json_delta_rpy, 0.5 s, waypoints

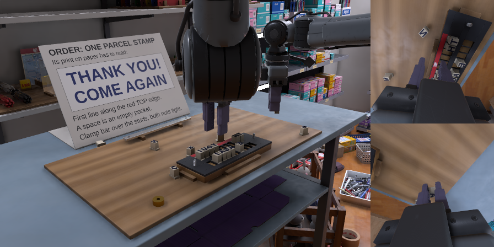R 268 -273 874, 0 0 -100, 65 -76 0, 15. L 281 -30 873, 0 0 -100, -100 -3 0, 32. Base. Camera -245 574 1177, 68 -65 -34, -70 -72 -3

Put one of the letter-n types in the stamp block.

{"right": {"position": {"x": -13.8, "y": 168.0, "z": 10.9}, "rotation": {"roll": 4.5, "pitch": 0.0, "yaw": 19.9}, "grip": 0.00}, "left": {"position": {"x": 109.2, "y": 99.1, "z": -4.4}, "rotation": {"roll": 0.0, "pitch": 0.2, "yaw": 10.6}}}
